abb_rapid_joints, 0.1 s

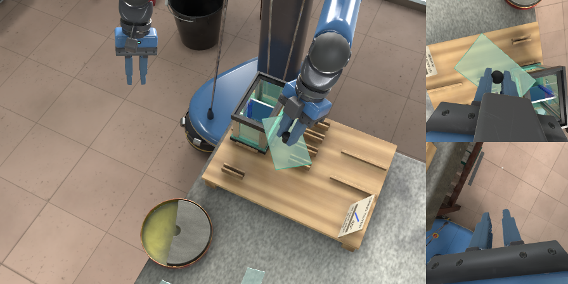R joints -10 1 98 0 -77 150, 517 -140 180, 37 6 -93, 60 -77 19, 22. L joints 11 0 102 11 -83 -32, 503 258 195, 34 -12 -93, -36 -93 -1, 20. Torso joints 826. Base. Camera 1060 408 1091, -44 -27 -85, -49 87 -3
T_ROB_R: MoveAbsJ [-9.8,0.6,97.9,0.0,-76.5,150.0], vmax, fine, tool0;
T_ROB_R: g_MoveTo 21.9;
T_ROB_L: MoveAbsJ [11.4,-0.1,101.5,10.8,-83.4,-31.8], vmax, fine, tool0;
T_ROB_L: g_MoveTo 20.1;
Set_torso [825.7];
Set_base [0.0,0.0,0.0];

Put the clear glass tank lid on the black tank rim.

T_ROB_L: MoveAbsJ [9.9,-2.8,104.6,13.0,-85.3,-39.0], vmax, fine, tool0;
T_ROB_L: g_MoveTo 0.0;
Set_base [-0.1,0.0,0.0];
